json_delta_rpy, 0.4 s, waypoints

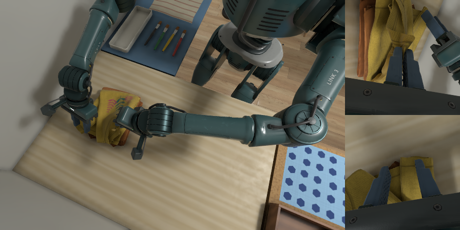R 699 -223 87, 43 5 -90, 19 -98 4, 38. L 603 -100 148, 29 -64 -71, 30 -65 70, 4. Base. Camera 631 146 684, -29 -25 -93, -68 74 1

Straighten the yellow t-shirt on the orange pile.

{"right": {"position": {"x": -0.2, "y": -0.8, "z": -12.9}, "rotation": {"roll": 0.2, "pitch": 0.5, "yaw": -2.7}, "grip": 0.31}, "left": {"position": {"x": -0.2, "y": -0.1, "z": 0.3}}, "base": {"forward": -0.1, "left": -0.1, "turn_left": 0.0}}
